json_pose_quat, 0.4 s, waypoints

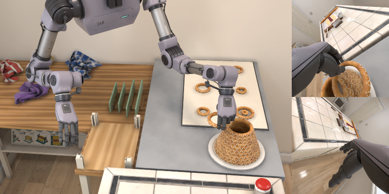R 360 -380 252, 0 -29 -96, 100 0 0, 96, tips 15 -12 123, 26 105 124, 5 106 125, -16 106 122, -40 102 103. L 604 216 196, -4 3 -100, -78 62 5, 9, tips 15 -36 124, 22 -61 125, 5 -59 125, -12 -42 56, -28 -40 51. Base. Camera 1500 -684 1253, -70 41 -59, 53 85 -3
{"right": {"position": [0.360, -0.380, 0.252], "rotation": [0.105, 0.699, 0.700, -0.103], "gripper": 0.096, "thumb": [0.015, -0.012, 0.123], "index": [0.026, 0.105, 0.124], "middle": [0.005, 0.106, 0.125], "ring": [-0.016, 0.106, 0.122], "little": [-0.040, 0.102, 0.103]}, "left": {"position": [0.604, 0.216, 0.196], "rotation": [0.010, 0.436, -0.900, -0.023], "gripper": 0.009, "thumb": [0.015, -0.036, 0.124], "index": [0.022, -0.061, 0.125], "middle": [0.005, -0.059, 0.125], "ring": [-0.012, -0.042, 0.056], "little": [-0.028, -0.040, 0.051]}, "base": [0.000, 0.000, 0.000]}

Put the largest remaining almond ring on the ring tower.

{"right": {"position": [0.360, -0.379, 0.252]}, "left": {"position": [0.605, 0.216, 0.196], "gripper": 0.000, "thumb": [0.016, -0.045, 0.121], "index": [0.022, -0.057, 0.124], "middle": [0.005, -0.055, 0.123], "ring": [-0.012, -0.043, 0.056]}, "base": [0.051, 0.068, -0.001]}
